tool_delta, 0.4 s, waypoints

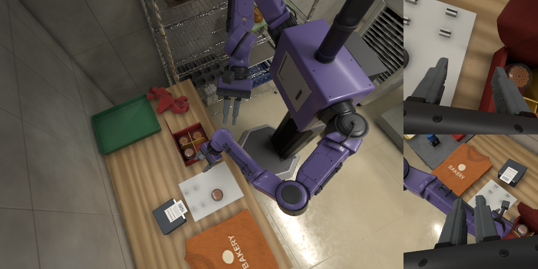R 44 569 283, -13 69 -72, -98 1 19, 16. L -71 969 254, -48 83 -29, -54 -2 84, 61. Base. Camera 1083, -7 92 38, 100 7 0

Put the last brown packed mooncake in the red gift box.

R500500500500500500500 L493353506515502481503 B500500500
